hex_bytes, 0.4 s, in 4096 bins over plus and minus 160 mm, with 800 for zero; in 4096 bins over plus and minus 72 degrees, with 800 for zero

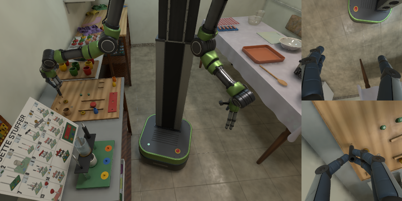R -644 695 847, 0 100 0, 96 0 -27, 7, tips 0 -14 145, 12 10 147, -12 10 146. L 455 784 639, 0 100 0, 26 0 97, 126, tips 0 75 145, 12 -74 147, -12 -74 147. Base. Camera 809, -1 70 71, 100 2 0

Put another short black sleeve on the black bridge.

58CAA558E7FE7FE794FFF800800800800800800800800800800800800800800800000800800800800800800800800800800800800
